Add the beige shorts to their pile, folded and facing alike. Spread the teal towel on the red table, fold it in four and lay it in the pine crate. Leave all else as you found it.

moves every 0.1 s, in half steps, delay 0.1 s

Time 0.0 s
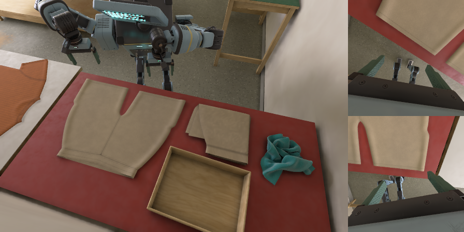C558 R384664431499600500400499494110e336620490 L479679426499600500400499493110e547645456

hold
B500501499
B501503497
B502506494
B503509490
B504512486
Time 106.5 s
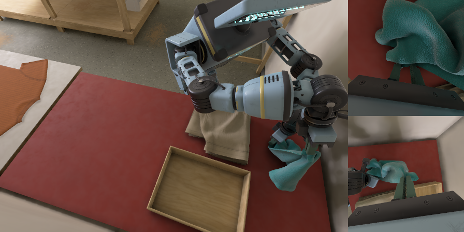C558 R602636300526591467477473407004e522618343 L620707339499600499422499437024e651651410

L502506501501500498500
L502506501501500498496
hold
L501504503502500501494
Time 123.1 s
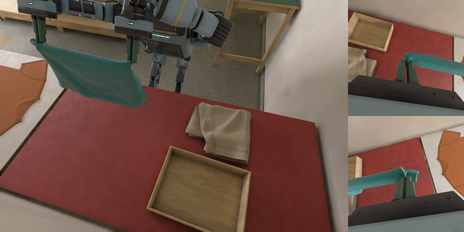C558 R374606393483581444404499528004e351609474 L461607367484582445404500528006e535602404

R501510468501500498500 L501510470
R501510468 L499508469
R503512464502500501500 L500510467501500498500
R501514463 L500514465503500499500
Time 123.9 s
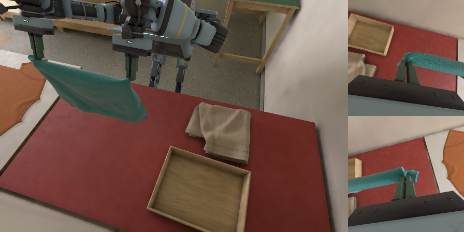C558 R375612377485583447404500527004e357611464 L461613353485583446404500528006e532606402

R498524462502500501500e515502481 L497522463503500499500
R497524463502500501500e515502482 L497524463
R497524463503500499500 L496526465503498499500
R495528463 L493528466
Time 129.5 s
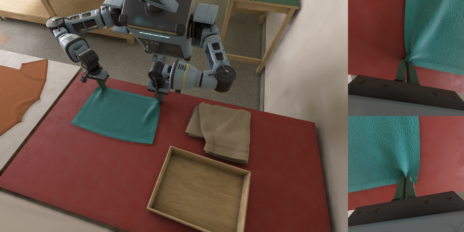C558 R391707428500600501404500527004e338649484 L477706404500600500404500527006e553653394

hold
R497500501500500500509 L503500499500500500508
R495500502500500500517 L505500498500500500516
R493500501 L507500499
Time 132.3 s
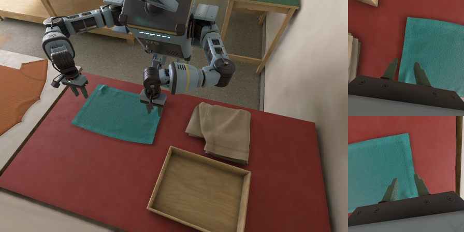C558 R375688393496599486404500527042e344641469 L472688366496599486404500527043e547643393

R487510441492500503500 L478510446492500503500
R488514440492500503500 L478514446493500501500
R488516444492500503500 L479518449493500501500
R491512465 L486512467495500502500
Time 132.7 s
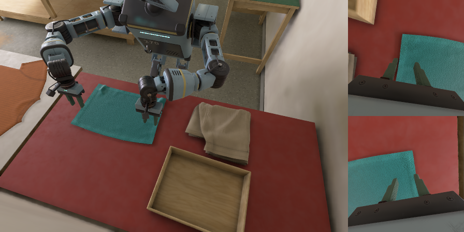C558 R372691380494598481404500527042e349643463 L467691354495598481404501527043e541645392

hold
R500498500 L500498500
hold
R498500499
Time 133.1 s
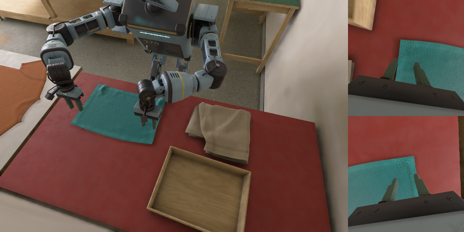C558 R372691379494598480404500527042e349643462 L467691353494598480404500527043e540645392

R495506491 L498504490
R492512483 L493510481
R489518475 L490516474
R488522473500500500497 L489520471500500500497
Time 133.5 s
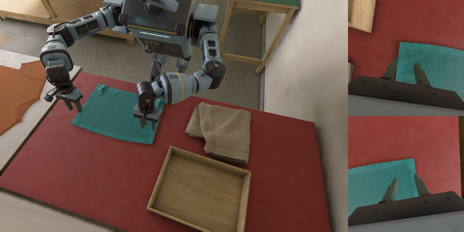C558 R370693375494598480404500527042e351644460 L466693349495598480404500527043e538646392

R488526473 L491522472
R489528475 L493524473
R491528481 L493526477
R495530487498500499500e506506492 L494528484
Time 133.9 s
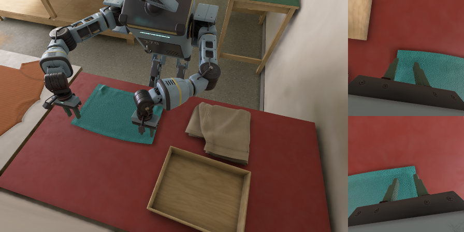C558 R368699370494598480404500527039e354647456 L464698343494598480404500527040e533649393

R496530489 L496528489e493506501
R497528492 L497526492
R500526496 L498522495
R501522498 L501522498
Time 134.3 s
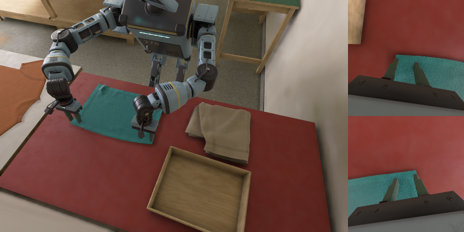C558 R368705368494598479404500527039e355649455 L463704341494598480404500527040e531651393

R500512500 L501512498
hold
hold
L500500500500500500497
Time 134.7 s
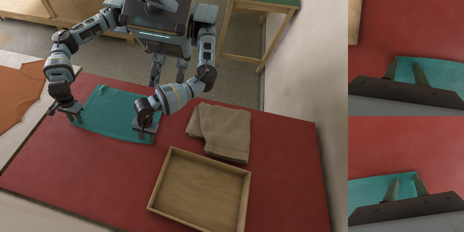C558 R368707368494598479404500527039e355650455 L463706341494598480404500527040e531651393

hold
R498502499 L500502500500500500503
R498504499 L498506499
R501508498 L498508499
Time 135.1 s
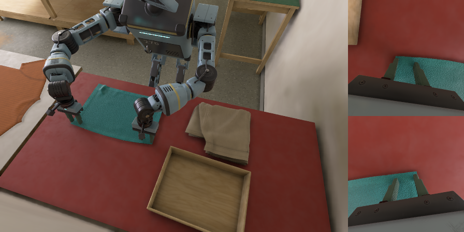C558 R367707368494598479404500527039e355650455 L463706341494598480404500527040e531652393

R501508498 L500506500
R501508498 L501508498
R499508497500500500494 L500508500500500500493
R501508498 L498506499
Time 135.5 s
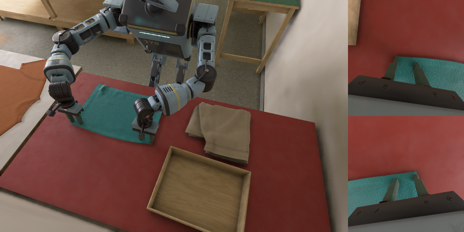C558 R368708368494598479404500527034e355651455 L463706341494598480404500527033e531652393

R503508497502500501494 L496508498500500500497
R505508498 L496508500
R505508498501500498496 L496508500500500500494
R505508498 L493508501
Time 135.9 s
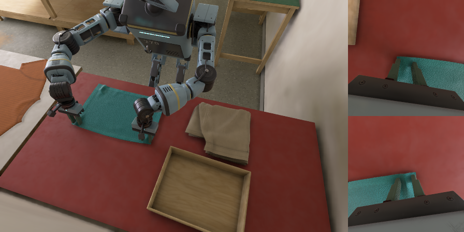C558 R368708368494598479404500527024e356651454 L462706341494598479404500527024e530652393

R505508498500500500495 L496508500501500498496
R505508498 L493508501
R505508498500500500496 L496508500500500500495
R505508498 L493508501
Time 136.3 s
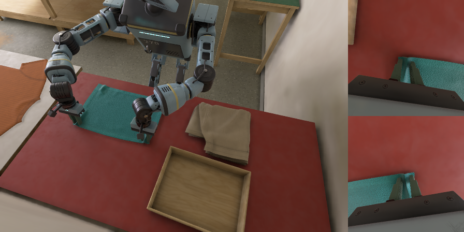C558 R369708367494598479404500527016e356651454 L461706341494598479404500527015e529652393

R505508498501500498495 L496508500500500500495
R505510498 L496510500
R505508498502500501495 L496508500502498501495
R508508497502498501495 L493508501502500501495
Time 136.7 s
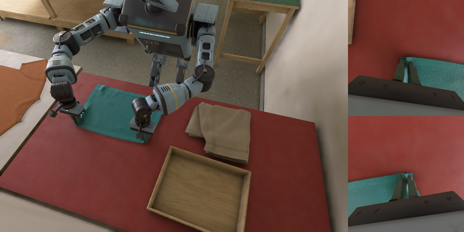C558 R370708367494598479404500527005e357651453 L460707342494598480404500527005e528652393

R507508499 L493510501501500498500
hold
R503510499
R503510499501500498490 L498508499500500500490
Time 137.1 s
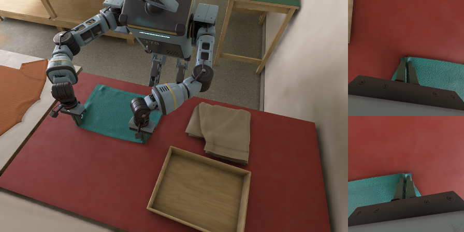C558 R371708367494598479404500527005e357651453 L459707342495598480404500527005e527652393

hold
hold
R501508498500500500500
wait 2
R503498503 L499496502499500502500
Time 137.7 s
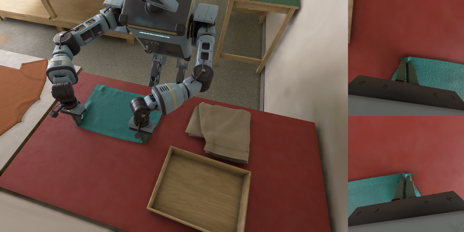C558 R371708367494598479404500527004e357651453 L459707342495598479404500527004e527652393

R504486506497500501500 L499486506
R505472509496500500500 L502472510497500501500
R505462513496500500500 L503464512495498502500
R505458518495500502500 L505460513493500501500
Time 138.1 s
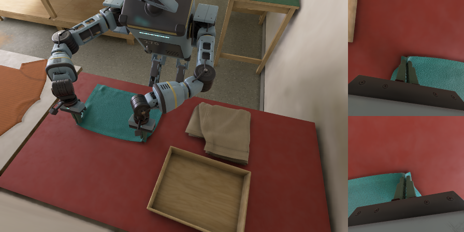C558 R372703369494597477404500527004e355649455 L460701344493597477404500527004e530650393

R506458520495500502500 L505458518495500502500
R507458523493500501500 L508458521494498504500
R507460527490500502500 L506460525492500503500
R508462530488500503500 L507462527488500503500
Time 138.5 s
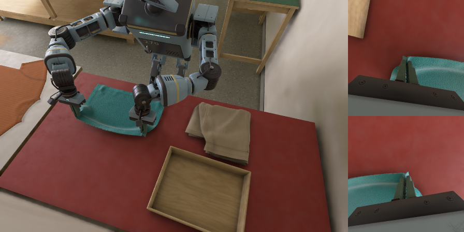C558 R374694374492595471404500527004e350646461 L461693348492596472404499527004e536647392

R509462533485500504500e474482539 L510464531485500504500e533478500
R509466535485500504500 L511466534484500506500
R510470535485500504500 L510468535485500504500
R510474535485500504500 L510476535488500503500
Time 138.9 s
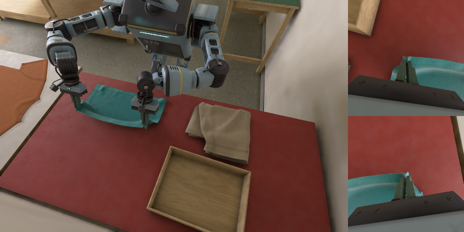C558 R376686381489591460404500527004e344643470 L463685356489591461404500527004e544643393

R509476533488500503500 L509478533487500505500
R508482530490500502500 L509480528489498504500
R507486523492500503500 L508484526492498503500
R503494512495500502500 L504492515495500502500
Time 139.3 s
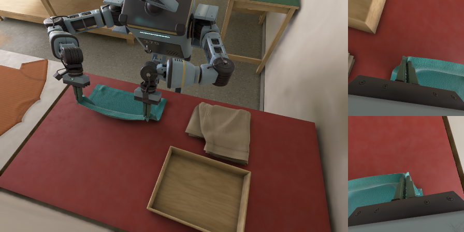C558 R378682387487587453404500527004e341642476 L465681362487587453404499527004e548641393

R500498504
hold
hold
hold
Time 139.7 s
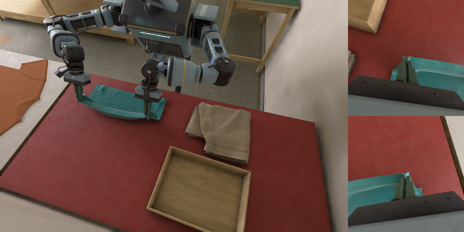C558 R378682388486587452404500527004e341642477 L465681363486587452404499527004e548641393

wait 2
B491500500
B476500500
B462500500
B456499500
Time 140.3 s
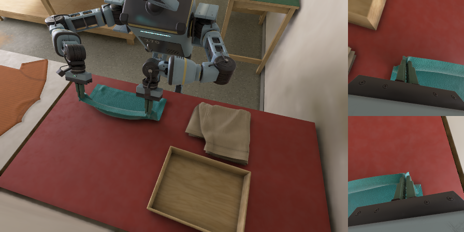C558 R380682396487587453404500527004e343642485 L467681370486587453404499527004e551642401

B460499500
B474500500
hold
hold
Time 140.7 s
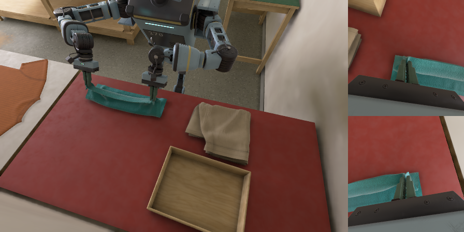C558 R383681409486587452404500527004e346642497 L471680384486587452404499527004e554641413

hold
hold
hold
hold
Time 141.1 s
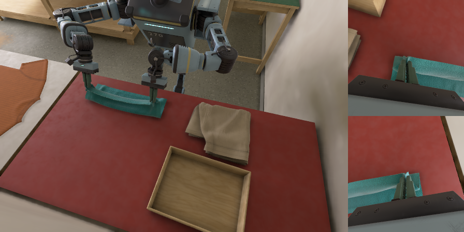C558 R383682408486587452404500527004e346642496 L471680382486587452404499527004e554642412

hold
hold
hold
hold
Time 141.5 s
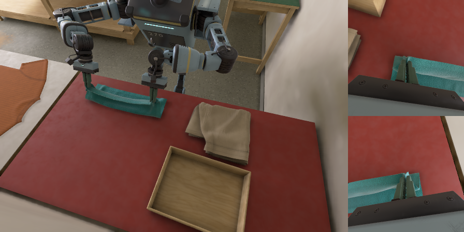C558 R383682407486587452404500527004e346642496 L471681382486587452404499527004e554642412

hold
R500502500 L500502500
R501508507493500501500 L501508507495500502500
R504516515488500503500 L504516515487500505500
R504524521481500507500 L506524520480500504500
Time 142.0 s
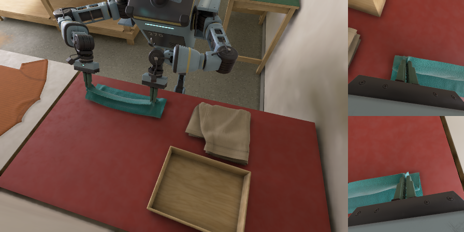C558 R383683409485584448404500527004e345644498 L471682384485584448404499527004e555643413

R505530524477500507500 L508528521478500505500
R505534524475500506500 L509534524475500506500
R506536525475500506500 L508536526474500508500
R506538525477500507500 L508538526477500507500
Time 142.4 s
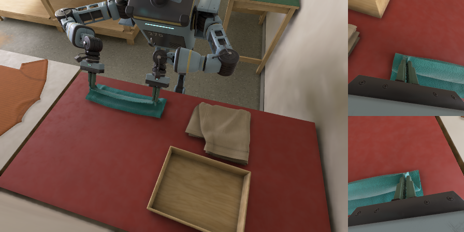C558 R385690414481573434404500527004e342649506 L472689389481573434404500527004e558648413

R507540523480500506500 L506538525481500507500e501526503
R506538520482500505500 L505538522484500506500
R504536520485500504500 L504536520485500504500
R506530516488500503500 L503532517488500503500
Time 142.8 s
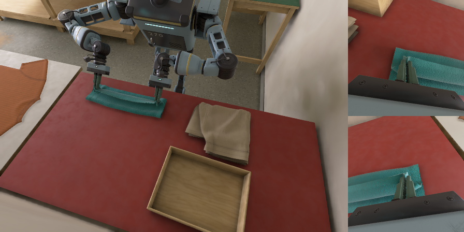C558 R386699419479563425404500527004e341655512 L474697393479563425404500527004e558655414

R506524511489500504500 L503524512489500504500
R501514507 L504514506
hold
R500502500 L500500500
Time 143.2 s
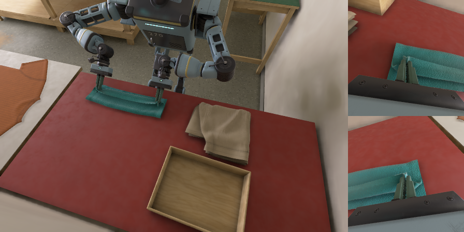C558 R387702421478559422404500527004e341658513 L474701395478559422404500528004e558658414

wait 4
L498500499
hold
hold
hold
R498492495 L498494495
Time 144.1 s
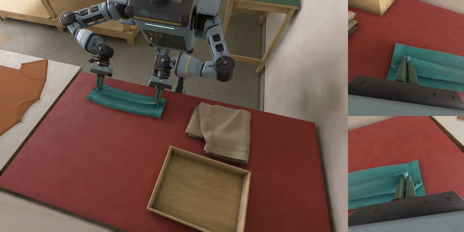C558 R387702421478559422404500527004e342658513 L474701395478559422404500528004e558658414

R498484490e498486495 L498486490
R497478488 L498478486
R496476485 L497476483
R495474482 L495476482e499480497
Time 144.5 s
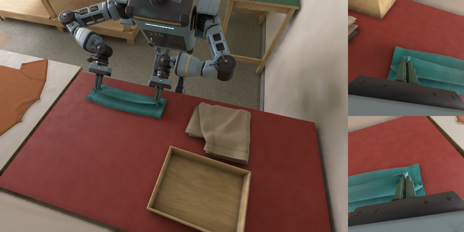C558 R386698418478559422404500527004e341655512 L473697392478559423404500528004e558656414

R495474482 L495474482e496480498
R494474480 L494474480e501482498
R493474477 L494474475e498484499
R492474474 L494476475e498484499
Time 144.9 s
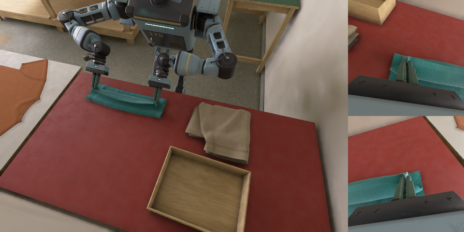C558 R385692414478559422404500527004e342653510 L472691388478559423404500527004e558651413

R493476473498500499500 L494478475497498501500
R493482473 L493482473
R492486470 L490486469
R491490467 L491490465
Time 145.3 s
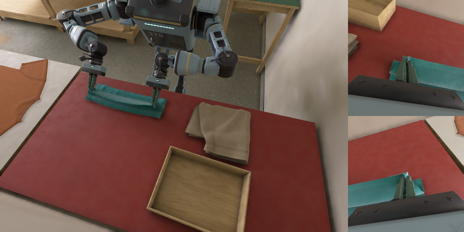C558 R383688407478559422404500527004e343652506 L471687382478558422404500527004e558649413

R490496465 L490496463
R487498457 L488500457e492494499
R485500451 L484502453
R486502448 L484500449
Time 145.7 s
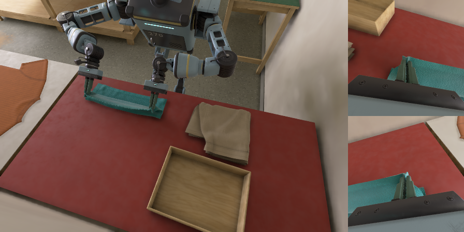C558 R380687398478559422404500527004e344652501 L468687373478558422404500527004e556649413

R485502450497498501500e511494472 L485500450497500501500
R487500457e512496474 L487500455
R490498465497500501500e509500480 L490500465
R496500485496500500500 L494500484497500501500
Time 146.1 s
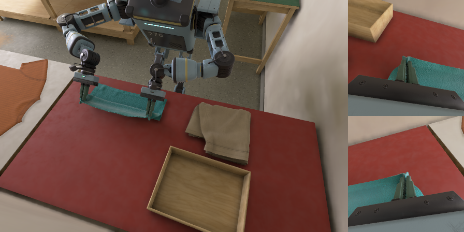C558 R378688389478558421404500527004e347652496 L465687363478557421404500527004e553649412

R501500503493500501500 L501500503495500502500
R506496525492500503500 L508498526492500503500
R511496540492500503500 L513498539489500504500
R513498545492500503500 L514498546490500502500e514502502
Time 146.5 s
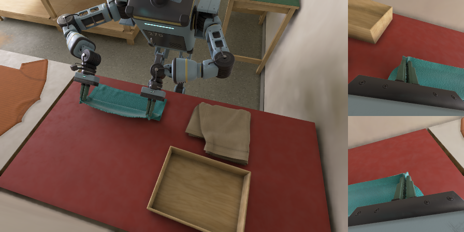C558 R379687393477553418404500527004e345653499 L466687367477553418404500527004e555651413

R513500543490500502500 L513498545492500503500e513498501
R512504543493500501500 L512502541492500503500
R511510540495500502500 L511508538495500502500
R510510535495500502500 L510512535495500502500
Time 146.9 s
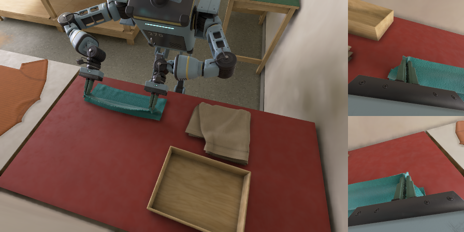C558 R381688402477548415404500527004e343655506 L469687376476548415404500527004e557652413

R509516533495500502500 L509514533495500502500
R510516531495500502500 L510516531495498502500
R508516530495500502500 L508514530495498502500
R507516527496500500500e497504516 L507516529495500502500e497510501
